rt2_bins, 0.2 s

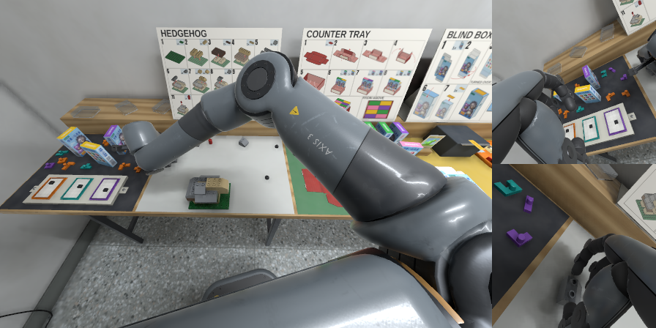R 606 158 13, -1 0 -100, 97 -23 -1, 23, tips 17 19 107, 26 73 109, 6 44 75, -13 40 66. L 398 387 304, 1 -1 -100, -100 -2 -1, 22, tips 18 -20 107, 26 -73 109, 6 -44 75, -13 -40 67. Head -14 51. Camera 124 -18 494, 61 -15 -77, -24 -97 0

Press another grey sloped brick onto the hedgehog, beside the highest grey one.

0 128 128 128 128 128 128 202 128 131 128 128 125 127 128 128 128 128 128 128 128 128 128 128 128 128 195 128 128 128 128 128 128 128 128 128 128 128 128 128 128
